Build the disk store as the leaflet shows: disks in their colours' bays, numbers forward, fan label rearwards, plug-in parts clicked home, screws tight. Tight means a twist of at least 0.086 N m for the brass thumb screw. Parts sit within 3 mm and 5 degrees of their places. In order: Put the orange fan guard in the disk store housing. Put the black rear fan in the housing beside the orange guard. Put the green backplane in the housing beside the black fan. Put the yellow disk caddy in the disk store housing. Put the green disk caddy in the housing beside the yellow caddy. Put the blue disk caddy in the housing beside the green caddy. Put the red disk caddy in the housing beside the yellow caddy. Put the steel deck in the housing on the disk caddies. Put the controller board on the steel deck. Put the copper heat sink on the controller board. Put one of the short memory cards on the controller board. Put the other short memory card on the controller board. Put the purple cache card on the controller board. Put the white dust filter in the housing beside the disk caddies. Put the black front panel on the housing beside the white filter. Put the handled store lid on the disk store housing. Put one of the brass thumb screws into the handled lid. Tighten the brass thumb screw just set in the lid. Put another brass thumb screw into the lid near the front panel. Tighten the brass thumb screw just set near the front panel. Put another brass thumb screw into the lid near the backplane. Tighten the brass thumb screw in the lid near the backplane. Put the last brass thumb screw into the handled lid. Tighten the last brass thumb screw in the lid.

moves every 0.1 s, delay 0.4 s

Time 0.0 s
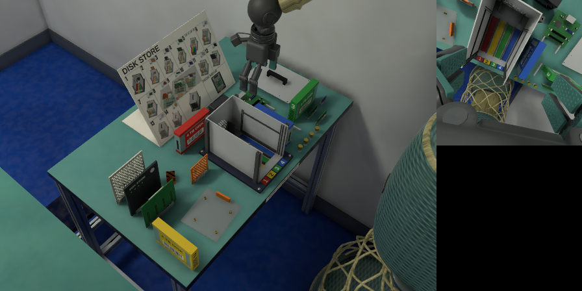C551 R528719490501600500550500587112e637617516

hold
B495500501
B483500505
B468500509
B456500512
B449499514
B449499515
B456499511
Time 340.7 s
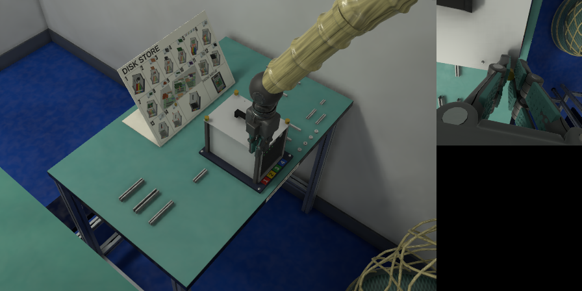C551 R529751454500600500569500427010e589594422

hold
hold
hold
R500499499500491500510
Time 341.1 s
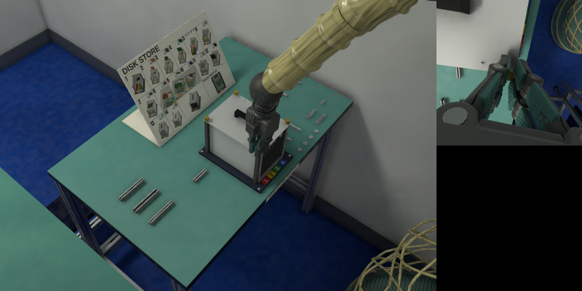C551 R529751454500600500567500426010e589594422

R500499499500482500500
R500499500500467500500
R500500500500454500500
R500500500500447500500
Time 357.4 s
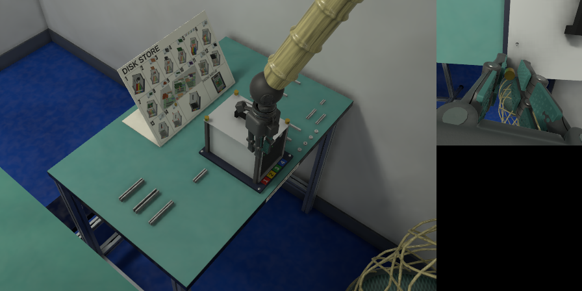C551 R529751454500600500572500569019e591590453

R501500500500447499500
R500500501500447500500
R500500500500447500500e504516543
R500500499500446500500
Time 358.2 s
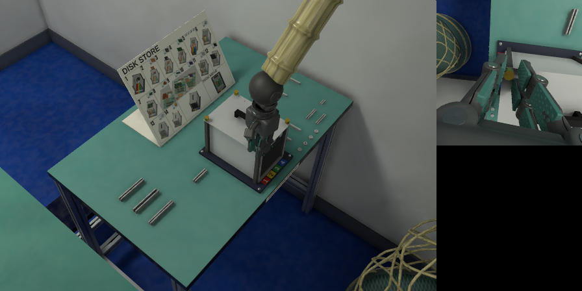C551 R529751454501600500426500568019e594598489

R500500499500499501500e501501503
R500499499500515500500
R500499500500532500500
R500499500500547500500
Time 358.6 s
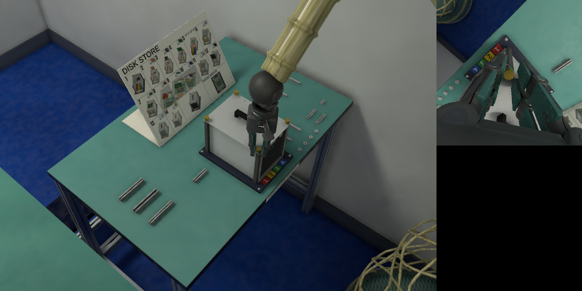C551 R529751454500600500400500510019e595605504

R500499500500553500500
R500499500500554500500e497482460
R500499500500554500500
R500499500500554500500
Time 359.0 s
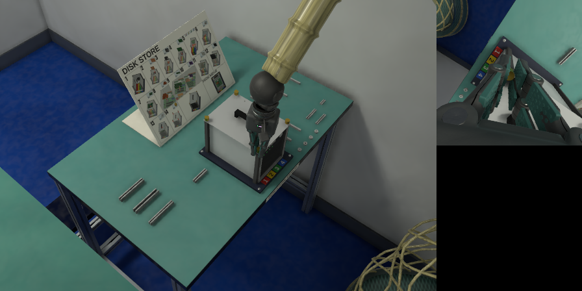C551 R529751454500600500408500540010e595603500

R500499500500554500500
R500499500500554499500
R500499500501553499500
R500499500501553500500e497493459
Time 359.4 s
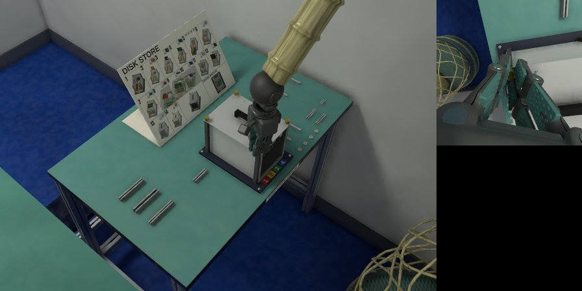C551 R529751454500600499457500590010e593595484

R500499499501554500500
R500498500500554500500
R500498500500553500500
R500498500500553500500
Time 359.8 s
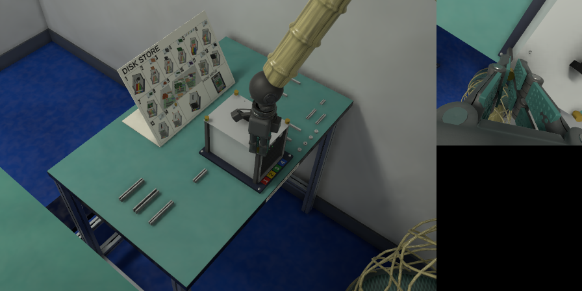C551 R529751454500600500546500589010e592591466

R500498499500553500500
R500498499501553500500
R500498499501553499500e499505459
R500498499500551500500
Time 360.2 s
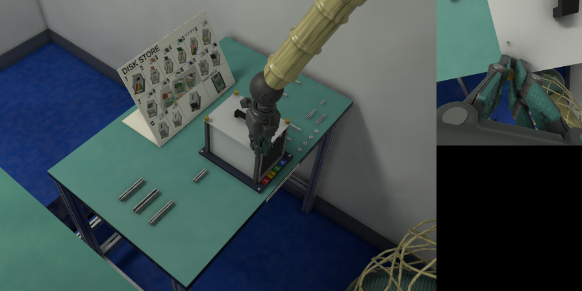C551 R529751454500600499596500527010e591590450

R500498500500537500500
R500498500500521500500
R500498499501509500500
hold
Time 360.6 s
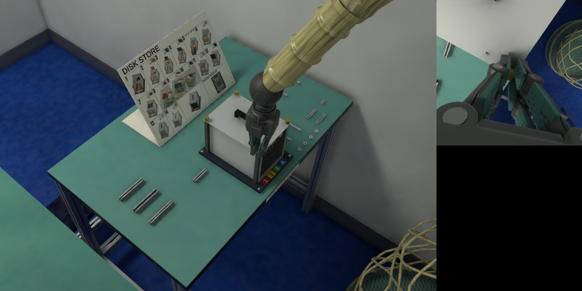C551 R529751454500600500586500449010e589591433

hold
R500498499500492500509
R500498500500483500500
R500499500500467500500
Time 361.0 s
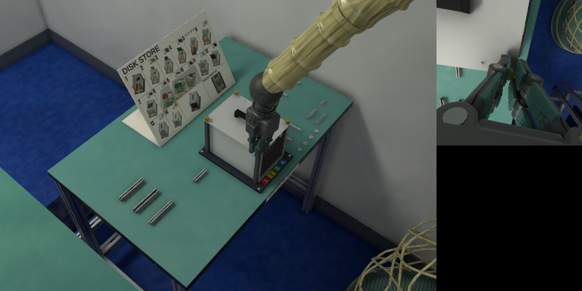C551 R529751454500600500568500426010e589593424

R501501500500453500500
R500500500500447500500
R500500500500446500500
R500500500500446500500
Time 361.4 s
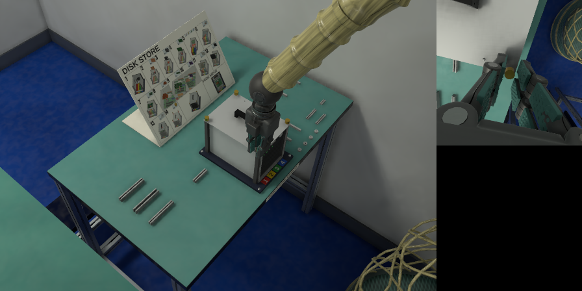C551 R529751454500600500580500440019e589592426

R501500500500446500500
R500499500500446500500
R500499500501447500500e503502539
R500500499501447500500
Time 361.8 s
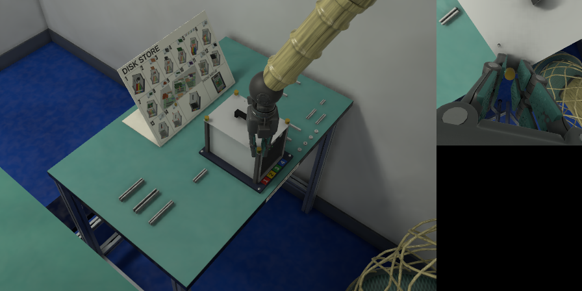C551 R529751454500600500599500515019e590590442

R500500499500447500500
R500500500500446500500
R501500501500446500500
R501500500500447500500
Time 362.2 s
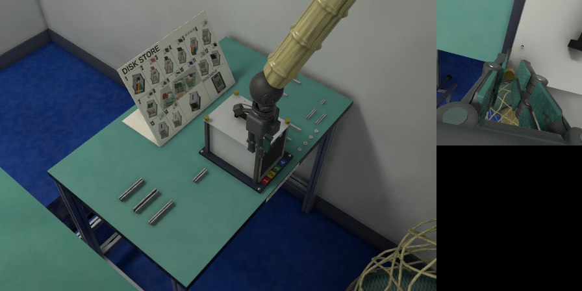C551 R529751454500600500557500582019e591590458

R500500499501447500500
R500500499501447500500e502516542
R500500500500447500500
R500500501500447500500
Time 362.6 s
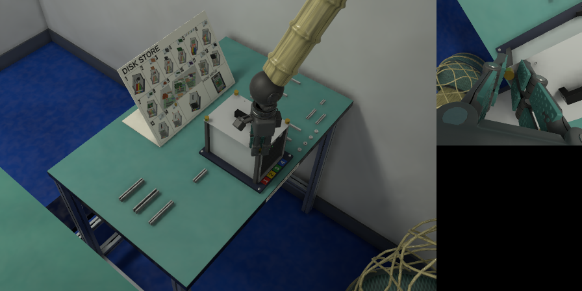C551 R529751454500600500478500598019e593593476

R500500500500449500500
R500500499500463500500
R500500499500480500490
R501500499500498500500e500502503
